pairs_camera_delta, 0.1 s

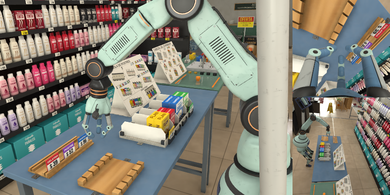R -181 132 913, -9 93 35, -89 -23 38, 26, tips 0 -21 147, 18 10 147, -18 10 147. Base. Camera 565, -3 -94 -35

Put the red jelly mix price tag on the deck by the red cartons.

position x=-61 y=+16 z=-11 rotation rx=+0.5 ry=+0.4 rz=-1.1 grip=+1 thumb thumb_x=+0 thumb_y=+0 thumb_z=+0 index index_x=+0 index_y=+0 index_z=+0 middle middle_x=+0 middle_y=+0 middle_z=+0 | base forward=+0 left=+0 turn_left=+0.0
